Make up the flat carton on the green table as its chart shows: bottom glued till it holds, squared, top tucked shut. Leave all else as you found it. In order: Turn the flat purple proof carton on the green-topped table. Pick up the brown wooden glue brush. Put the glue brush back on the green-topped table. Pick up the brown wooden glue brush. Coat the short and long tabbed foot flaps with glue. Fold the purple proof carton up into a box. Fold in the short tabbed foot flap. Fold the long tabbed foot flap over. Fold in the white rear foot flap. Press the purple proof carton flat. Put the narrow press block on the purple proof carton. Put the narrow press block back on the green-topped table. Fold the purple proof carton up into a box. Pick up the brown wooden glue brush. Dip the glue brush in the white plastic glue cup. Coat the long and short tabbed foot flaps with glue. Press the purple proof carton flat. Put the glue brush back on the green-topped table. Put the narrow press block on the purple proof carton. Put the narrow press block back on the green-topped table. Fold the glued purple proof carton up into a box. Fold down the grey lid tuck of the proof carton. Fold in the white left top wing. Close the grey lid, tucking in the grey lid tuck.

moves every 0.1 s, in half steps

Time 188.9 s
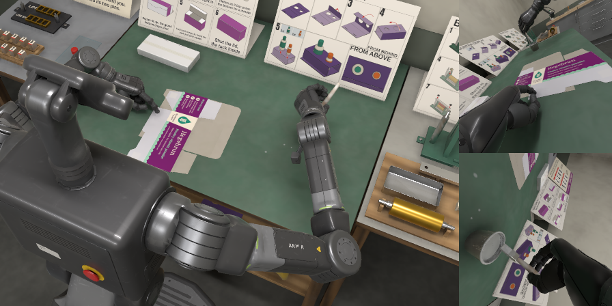C554 R574757477567547557436499577009t515533624i521557625m504557626r487552621l472554609e561743355 L438796504518596480402518498000t533422595i529391621m505460564r490463559l478462555e366749450

R455454495500492491500
R412476491502482481500
R381496488502476477500
R376498486504474476500
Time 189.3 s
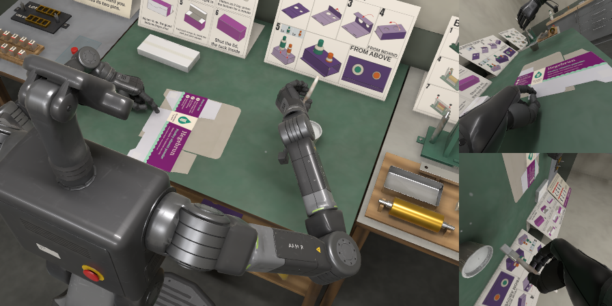C554 R558752476565539565428507569009t515533624i521557625m504557626r487552621l472554609e561743355 L438797504518596480402518498000t533422595i529391621m505460564r490463559l478462555e366749450

R376498486502474477500
R378500485502474477500 Li498507503
R378500485502474477500
R380504484504474476500e472532511
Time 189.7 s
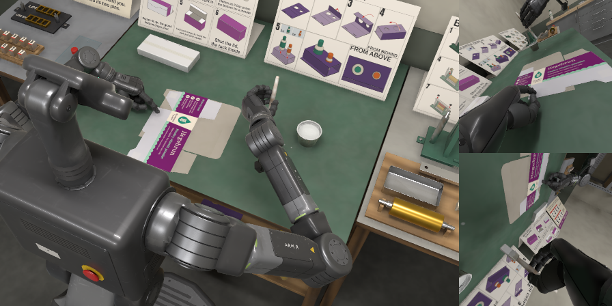C554 R534752473558528576419518556009t514533624i521557625m504557626r487552621l472554609e558747355 L438796504518596480402518498000t533422595i529390622m505460564r490463559l478462555e366749450

R381504483504476476500 Li498506502
R380504481502476477500
R380502481502474477500
R380504481502474477500t500513496m500498499
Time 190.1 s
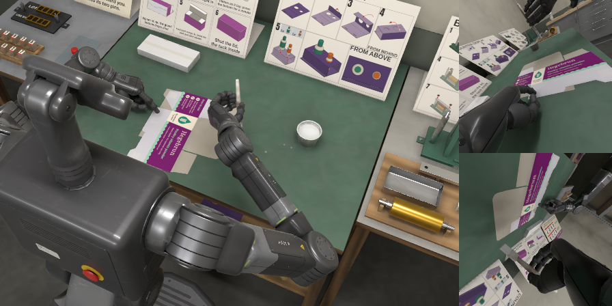C554 R511753470549517586415530542009t515533624i521557625m504557626r487552621l472554609e552753359 L438797504518596480402518498000t533422595i529390622m505460564r490463559l478462555e366749450

R380506480502474477500
R381508477502474477500
R382508476502474477500
R385510477502474477500
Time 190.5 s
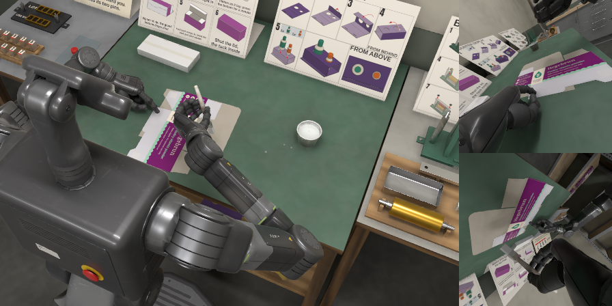C554 R488754466536509593414543529009t515533624i521557625m504556625r487552621l472554609e546758365 L438797504518596480402518498000t533422595i529390622m505460564r490463559l478462555e366749450

R385510477504474476500
R385512477504474476500
R386512474502474477500 Li498506501
R386514474500476478500
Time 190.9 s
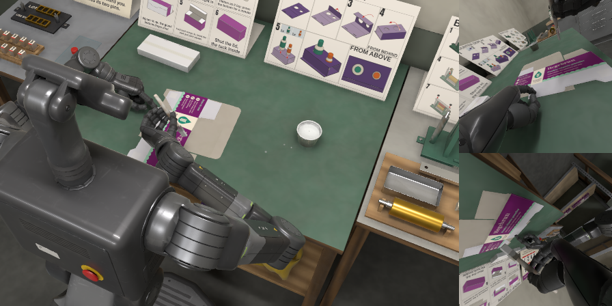C554 R465756462521503598418556515009t515533624i521557625m504556625r487552621l472554609e537761373 L438797504518596480402518498000t533422595i529390621m505460564r490463559l478462555e366749450

R384518475501478479500i500491497r500499500
R385524477503480483500 Li498507502
R386532479501486488500
R391540481499492494500t501513496r501497499 Li499507503
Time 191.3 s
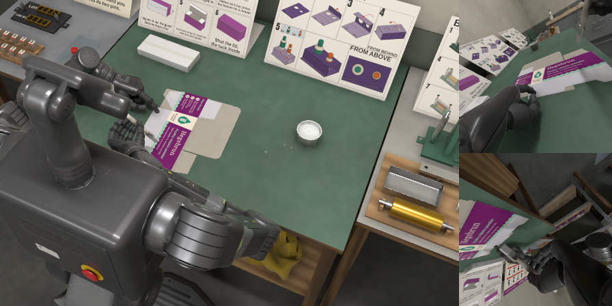C554 R442762458510500600423564507009t515533624i521557626m504556625r487553622l472554609e524765379 L438797504518596480402518498000t533422595i529390621m505460564r490463559l478462555e366749450

R405544486
R429546491 Li499508503
R460548495
R485544496
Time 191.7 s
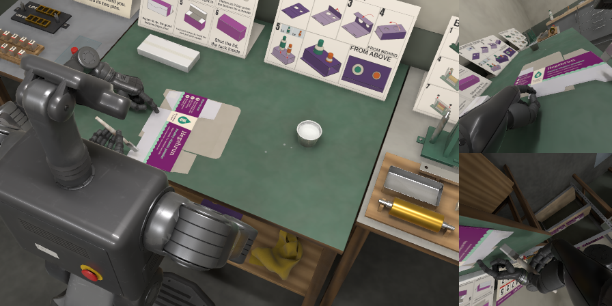C554 R430771457509500600424564507009t515533624i521557626m504556625r488552622l472554609e511770379 L438797504518596480402518498000t533422595i529390621m505460564r490463559l478462555e366749450

R501530497
Li498508503
hold
hold
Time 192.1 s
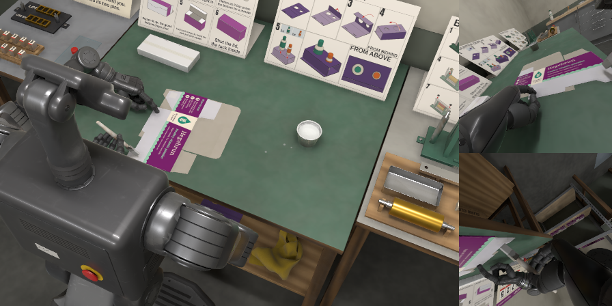C554 R430773457509501600424564507009t515533624i521557626m504556625r488552622l472554609e511771377 L438796504518596480402518498000t533422595i529390622m505460564r490463559l478462555e366749450

hold
hold
hold
R503496501
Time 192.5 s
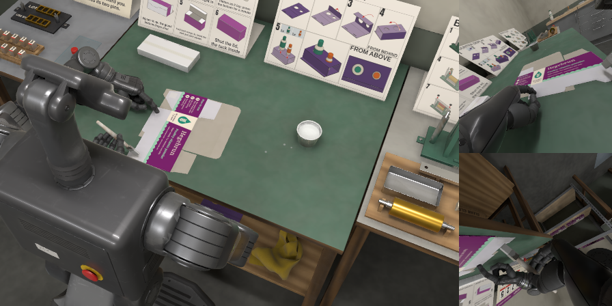C554 R430773457509501600424564506009t515533624i521557626m504556625r488552622l472554609e511771377 L438797504518596480402518498000t533422595i529390622m505460564r490463559l478462555e366749450

hold
hold
hold
R504500498
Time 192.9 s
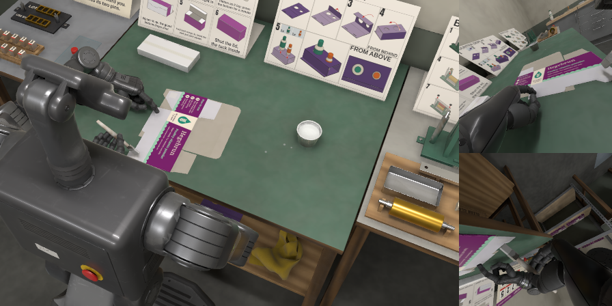C554 R430773457509501600424564506009t515533624i521557626m504556625r488552622l472554609e511770378 L438797504518596480402518498000t533422595i529390622m505460564r490463559l478462555e366749450

R505502497
R505506497
R504508498 Li499507502
R502512499
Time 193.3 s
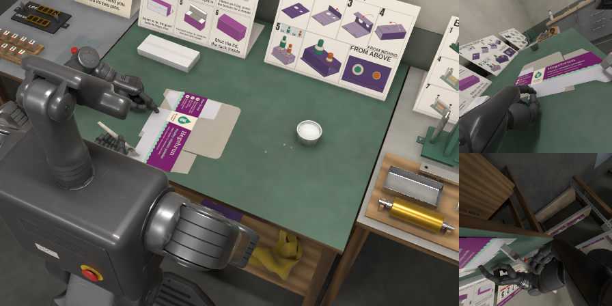C554 R431774457509501600424564506009t515533624i521557626m504556625r488552622l472554609e512771377 L438797504518596480402518498000t533422595i529390621m505460564r490463559l478462555e366749450

R500512500
R498508501502500499500
hold
R496500502
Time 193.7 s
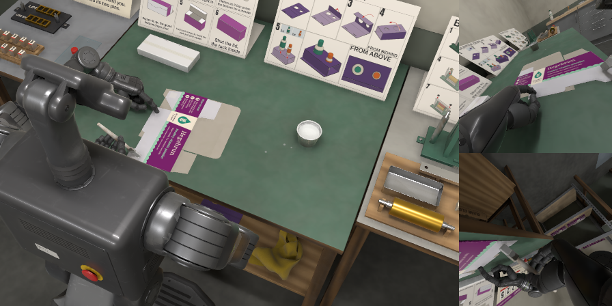C554 R430776457509500600424564507009t515533624i521557625m504556625r488553622l472554609e512771376 L438797504518596480402518498000t533422595i529390621m505460564r490463559l478462555e366749450

R496498502
R494498501
R496498500
R496500500
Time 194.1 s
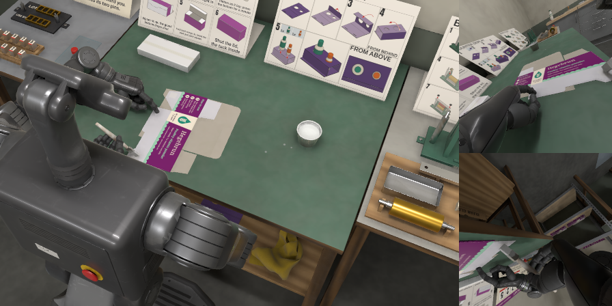C554 R429776457509500600424564507009t515533624i521557626m504556625r488553622l472554609e510771377 L438797504518596480402518498000t533422595i529390621m505460564r490463559l478462555e366749450

R496500502
R495500503
R495498503
R495498503
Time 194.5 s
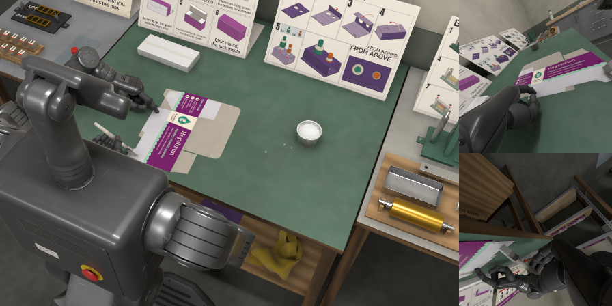C554 R428776458509500600424565507009t515533624i521557625m504556625r488553622l472554609e509771377 L438797504518596480402518498000t533422595i529390621m505460564r490463559l478462555e366749450

R496498502 Li498506502
R496498502
R496498500
R496500500
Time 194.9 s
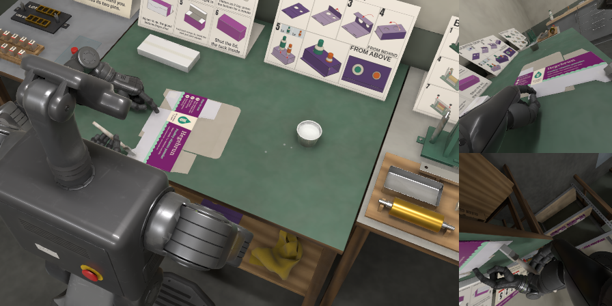C554 R427776458509500600424564507009t515533624i521557626m504556625r488553622l472554609e508771378 L438797504518596480402518498000t533422595i529390621m505460564r490463559l478462555e366749450

R496500500
hold
hold
hold
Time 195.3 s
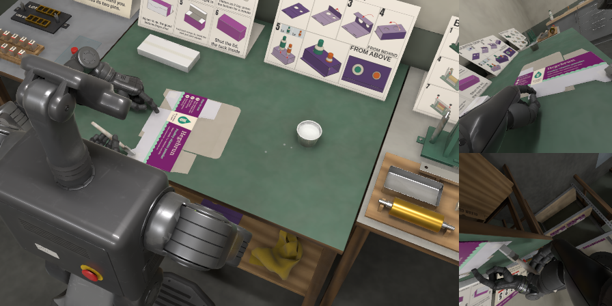C554 R426776458509500600424564507009t515533624i521557625m504556625r488553622l472554609e508771378 L438797504518596480402518498000t533422595i529390621m505460564r490463559l478462555e366749450

R500494500
R500488500
R501484502
R504484500
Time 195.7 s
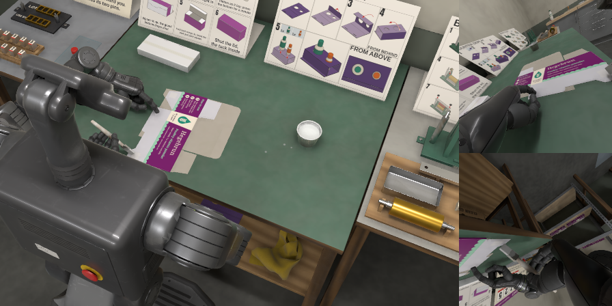C554 R426774458509500600424564507009t515533624i521557626m504556625r488553622l472554609e507771378 L438797504518596480402518498000t533422595i529390621m505460564r490463559l478462555e366749450

R519490493
R534494488
R532498489t502514496m500497499r500498499
hold
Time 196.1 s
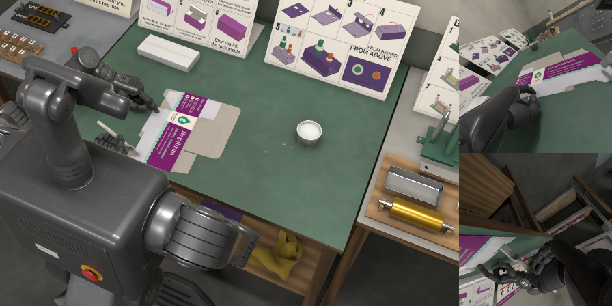C554 R431773457509500600424564507009t516533624i521557626m504556625r488552622l472554609e512771377 L438797504518596480402518498000t533422595i528390621m505460564r490463559l478462555e366749450

hold
hold
hold
Li499507503
